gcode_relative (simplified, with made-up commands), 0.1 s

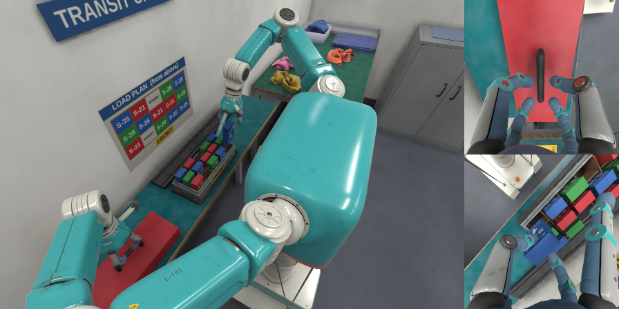R 343 -128 178, 7 17 -98, 100 -1 7, 19, tips 0 -16 124, 86 0 116, 0 16 124, -86 0 116. L 385 401 113, 0 0 -100, -75 -66 0, 33, tips 0 24 123, 23 0 123, 0 -23 123, -23 0 123. Base. Camera -2 472 744, 33 -60 -73, -88 -47 -2

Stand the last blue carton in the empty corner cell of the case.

T1 G91 G1 X-0.2 Y0.8 Z-8.9 A0.0 B0.0 C0.0 S4.3
T2 G91 G1 X0.0 Y0.0 Z0.0 A0.0 B0.0 C0.0 S33.2
